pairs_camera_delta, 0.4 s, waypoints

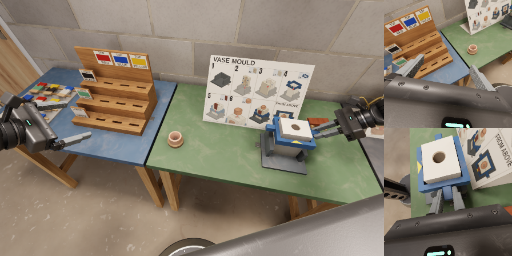R 470 19 660, -68 36 64, 19 -76 62, 21. L -336 -23 500, 45 -24 86, 66 74 -14, 110. Base. Camera 651, 0 -63 -77

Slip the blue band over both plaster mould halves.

R: position x=-1 y=+28 z=+27 rotation rx=+0.1 ry=+0.0 rz=+0.2 grip=-21 | L: position x=+0 y=+0 z=+0 | base forward=+0 left=+0 turn_left=+0.0
